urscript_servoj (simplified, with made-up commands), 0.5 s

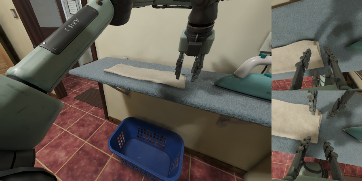R joints 131 3 -112 83 -66 71 -116, 576 101 919, 35 5 -94, 14 -99 0, 43. L joints 122 11 -124 50 -51 93 38, 681 119 917, 0 3 -100, 14 -99 -3, 44. Torso joints 208. Camera 143 50 1090, 71 47 -53, 55 -83 0
right: servoj([2.2803, 0.0582, -1.9493, 1.4425, -1.1436, 1.2416, -2.0233])
right: rq_move(159)
left: servoj([2.1229, 0.1924, -2.1697, 0.8652, -0.8902, 1.6217, 0.6553])
left: rq_move(159)
set_torso([0.208])

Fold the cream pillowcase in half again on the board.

right: servoj([2.2477, 0.0498, -1.9835, 1.4932, -1.1873, 1.1812, -1.9605])
left: servoj([2.0911, 0.2200, -2.1769, 0.9380, -0.9140, 1.5512, 0.6856])
